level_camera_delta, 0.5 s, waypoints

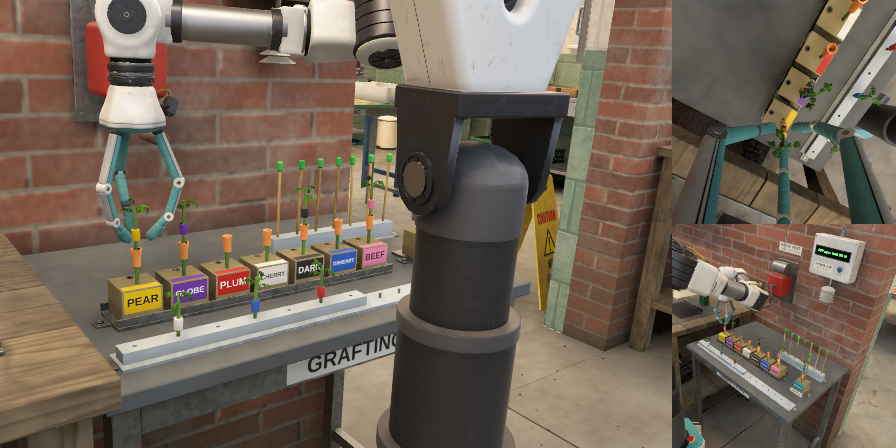R -267 267 873, 0 100 0, 60 0 -80, 26, tips 0 -20 199, 16 11 199, -16 9 199. Camera 401, 1 27 96, 100 -5 0

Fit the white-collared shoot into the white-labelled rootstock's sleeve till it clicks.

R560507470500500500502t500499500i501500500m499501500
